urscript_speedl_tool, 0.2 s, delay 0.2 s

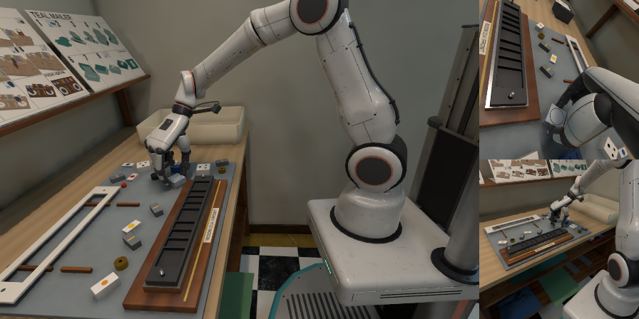R -226 390 686, -1 100 0, -64 -1 -76, 22, tips 21 36 176, 22 95 178, 9 62 96, -14 57 86, -30 57 77. Base. Camera 429, -3 45 89, 100 6 0

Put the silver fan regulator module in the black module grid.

speedl(in_tool([-0.003, -0.003, -0.077, 0.00, 0.00, 0.00]), a=5)
rq_move(243)
set_thumb([0.000, 0.000, 0.000])
set_index([0.000, 0.000, 0.000])
set_middle([0.000, 0.005, -0.008])
set_ring([-0.005, 0.002, -0.002])
set_little([-0.003, 0.005, -0.010])
set_base([0.000, 0.000, 0.00])
